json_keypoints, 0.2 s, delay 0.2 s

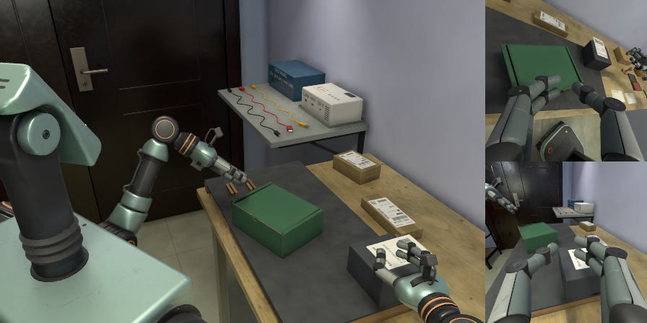R 560 -286 218, 72 69 -8, 69 -72 6, 24, tips 0 -21 146, 12 20 147, -12 20 147. L 610 134 233, 39 -71 -58, -58 -68 45, 17, tips 0 17 145, 12 -16 147, -12 -16 146. Base. Camera -116 -427 772, 70 53 -47, 59 -80 -3
{"right": {"points": [473.9, -368.9, 227.5, 545.0, -270.4, 216.8, 575.3, -301.7, 219.4], "thumb": [0.0, -20.6, 146.1], "index": [11.5, 20.4, 147.1], "middle": [-11.5, 19.8, 146.9]}, "left": {"points": [562.9, 219.4, 302.4, 599.5, 121.1, 241.2, 620.8, 146.2, 224.8], "thumb": [0.0, 17.5, 145.1], "index": [11.5, -16.4, 146.8], "middle": [-11.5, -16.4, 146.2]}, "base": [0.0, 0.0, 0.000]}

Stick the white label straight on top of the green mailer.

{"right": {"points": [473.7, -368.3, 203.6, 544.9, -269.9, 192.9, 575.2, -301.1, 195.5], "index": [11.5, 20.5, 147.1], "middle": [-11.5, 19.9, 146.8]}, "left": {"points": [563.7, 219.4, 278.5, 600.3, 120.9, 217.5, 621.7, 146.1, 201.0], "index": [11.5, -16.4, 146.1], "middle": [-11.5, -16.7, 146.3]}, "base": [0.0, 0.1, 0.000]}
